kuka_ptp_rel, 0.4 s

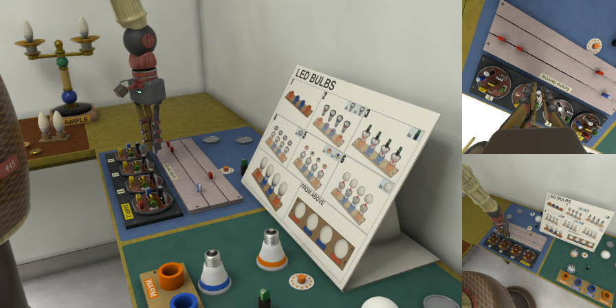R joints -47 33 45 86 -2 15 -9, 376 370 864, 1 0 -100, 85 -53 1, 10. Torso joints 408. Base. Camera 735 -705 1286, -13 91 -39, 99 11 -6

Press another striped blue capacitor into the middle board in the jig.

PTP_REL {A1 -5.88, A2 -1.64, A3 1.73, A4 3.31, A5 -0.33, A6 -3.30, A7 32.25}
GRIP(0.0)
